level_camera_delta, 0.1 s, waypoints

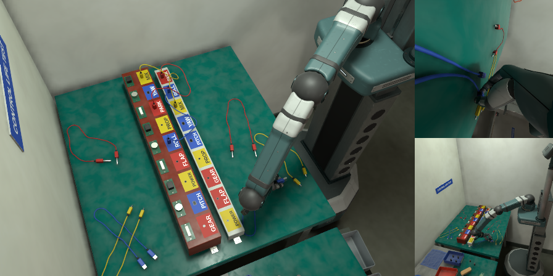R 252 1211 621, 74 67 12, -19 4 98, 2, tips 17 35 124, 16 59 125, 6 44 65. Base. Camera 1226, 0 83 55, 100 0 0

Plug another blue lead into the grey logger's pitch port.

R501494500499500500498t499508498i501491498m500500498 B500500500
